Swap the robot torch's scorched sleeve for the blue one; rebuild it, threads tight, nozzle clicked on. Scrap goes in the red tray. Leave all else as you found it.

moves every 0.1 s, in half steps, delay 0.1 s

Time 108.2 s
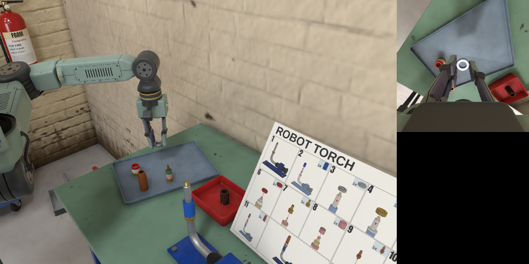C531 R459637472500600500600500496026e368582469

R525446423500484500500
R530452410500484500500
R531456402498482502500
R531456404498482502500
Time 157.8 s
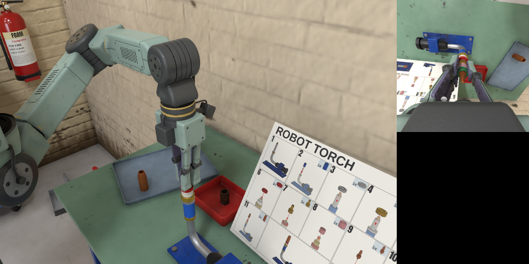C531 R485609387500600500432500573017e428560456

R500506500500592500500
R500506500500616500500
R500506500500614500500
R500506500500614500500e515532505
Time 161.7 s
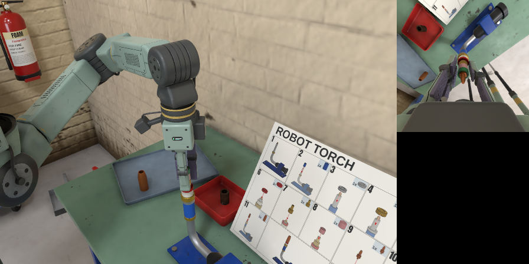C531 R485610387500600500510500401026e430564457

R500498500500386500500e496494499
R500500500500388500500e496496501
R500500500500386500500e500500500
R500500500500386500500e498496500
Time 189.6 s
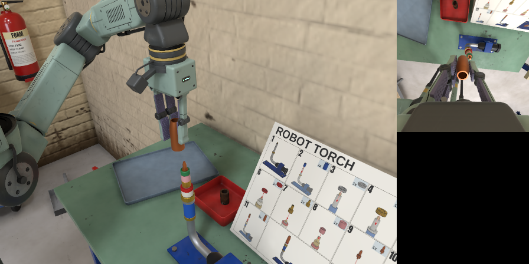C531 R484585389499600501570501429025e427552452

R506530489
R502524498
R500514500
R500508502
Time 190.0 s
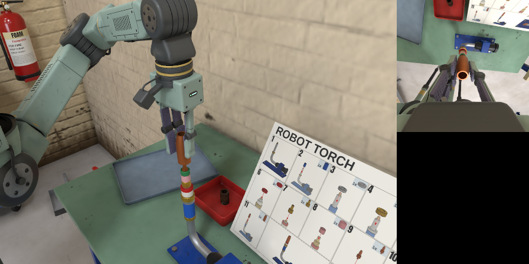C531 R485591387500600500570500429025e428554453

hold
hold
hold
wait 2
R495508503491500492500
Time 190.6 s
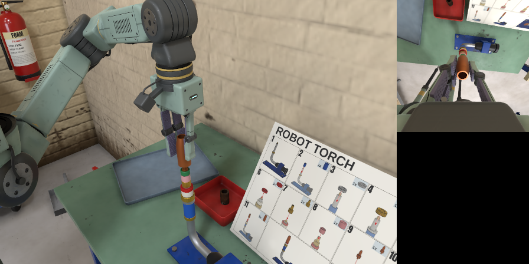C531 R485591387500600500570500429025e428554453

R493516505483500484500
R492516507483500484500
R495510503490500492500
R498508500497500497500
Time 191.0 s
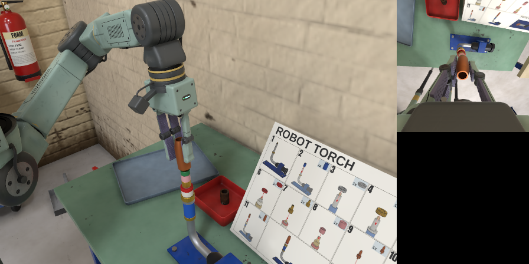C531 R484594388509599491570487429025e422560459

hold
R500502500
R502500498
R505500497
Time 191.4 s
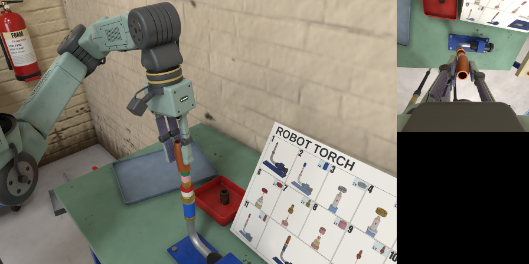C531 R484595388509599490570486430025e422561460

R505500497503500503500
R503502497509500508500
R503502495512500511500
R505500495512500511500
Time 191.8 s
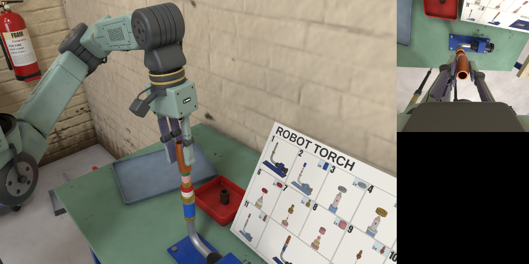C531 R485596387506600494570492429025e425558457

R503500497510500510500
hold
hold
R498500502
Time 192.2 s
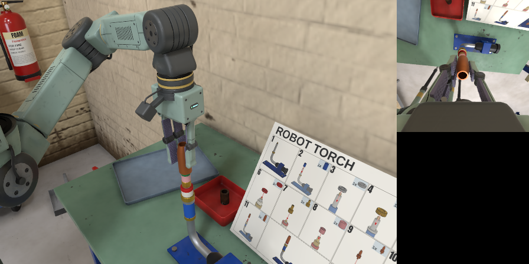C531 R485596387500600500570500429025e428556454

hold
hold
hold
R500508500
R500518500
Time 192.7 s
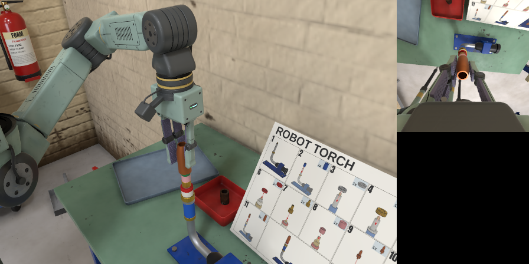C531 R485596387500600500570499429025e428556454

R500524500
R500524500
R500518500
R500512500
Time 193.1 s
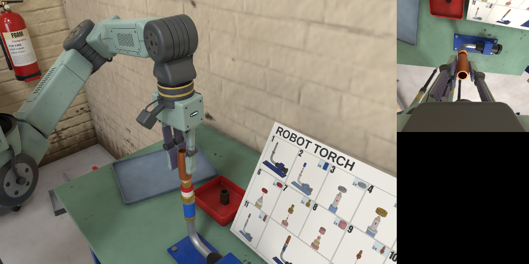C531 R485601387500600500570500429025e428558455

R500508500
R500506500
hold
hold
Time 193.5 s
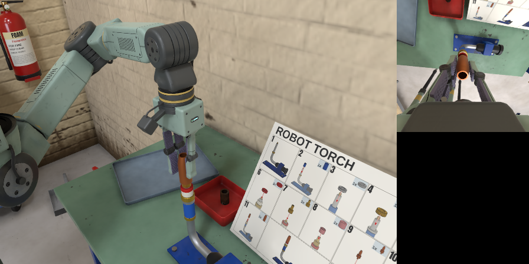C531 R485602387500600500570500429025e428559456

hold
R500506500
R500512500
R500516500
R500516500
